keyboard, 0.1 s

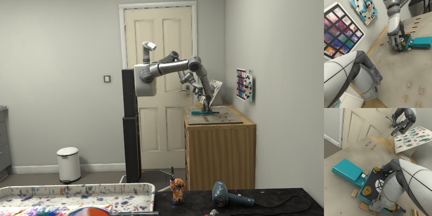R 381 505 2481, -6 100 -3, 3 3 100, 86, tips 10 1 134, 26 104 137, 8 103 136, -10 103 132. L 345 413 2731, 0 100 0, -80 0 59, 0, tips 23 -48 87, 19 -51 134, 7 -47 80, -11 -43 71. Base. Camera 1437, -1 18 98, 100 4 0

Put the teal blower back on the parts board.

R> f2 x15
